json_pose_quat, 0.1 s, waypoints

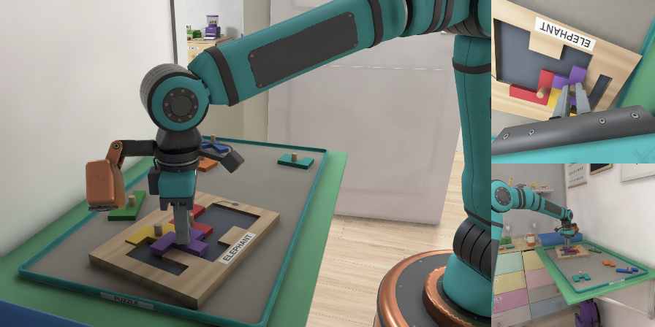R 732 330 49, 0 0 -100, -14 99 0, 12. Camera 579 888 416, 8 -91 -40, -100 -9 0
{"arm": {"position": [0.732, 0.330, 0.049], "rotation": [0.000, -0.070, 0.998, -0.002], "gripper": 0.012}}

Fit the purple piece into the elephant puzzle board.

{"arm": {"position": [0.732, 0.330, 0.044], "gripper": 0.000}}
